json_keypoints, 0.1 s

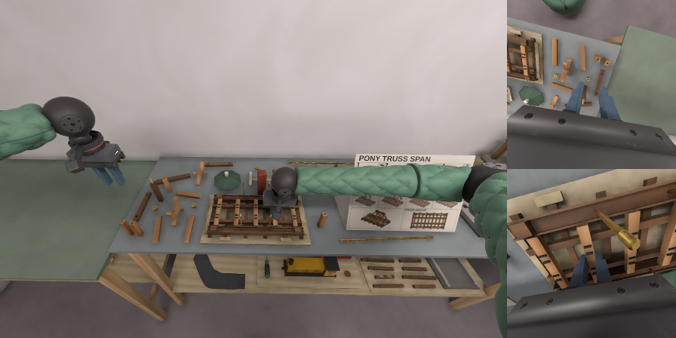R 600 -68 936, 14 7 -99, -2 100 7, 15. L 541 428 1160, 0 0 -100, 0 100 0, 28. Base. Head 1 43. Camera 145 6 1593, 73 2 -69, 3 -100 0
{"right": {"points": [582.7, -76.6, 1054.7, 600.0, -85.5, 935.0, 599.3, -50.6, 937.4]}, "left": {"points": [541.4, 428.3, 1280.3, 541.4, 452.3, 1160.3, 541.6, 404.3, 1160.3]}, "base": [0.0, 0.0, 0.000], "head": [0.025, 0.750]}

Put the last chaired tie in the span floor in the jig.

{"right": {"points": [582.9, -76.8, 1050.3, 600.2, -78.1, 931.2, 599.8, -58.2, 932.5]}, "left": {"points": [541.0, 428.5, 1280.4, 541.2, 452.4, 1160.4, 541.4, 404.4, 1160.4]}, "head": [0.023, 0.749]}
